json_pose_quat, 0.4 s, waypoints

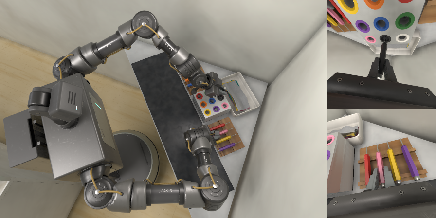R 611 -175 839, 71 -1 -70, 0 -100 1, 16. L 708 -9 971, 65 -28 -70, 40 92 0, 16. Base. Camera 308 -351 1969, 8 35 -93, 93 -37 -6
{"right": {"position": [0.611, -0.175, 0.839], "rotation": [0.005, 0.923, 0.000, 0.384], "gripper": 0.016}, "left": {"position": [0.708, -0.009, 0.971], "rotation": [0.377, 0.191, 0.903, -0.077], "gripper": 0.016}, "base": [0.000, 0.000, 0.000]}

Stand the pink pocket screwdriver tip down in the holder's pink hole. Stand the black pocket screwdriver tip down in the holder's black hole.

{"right": {"position": [0.612, -0.175, 0.839], "rotation": [-0.002, 0.924, 0.002, 0.383], "gripper": 0.010}, "left": {"position": [0.708, -0.008, 0.940], "rotation": [0.377, 0.189, 0.903, -0.078], "gripper": 0.010}}
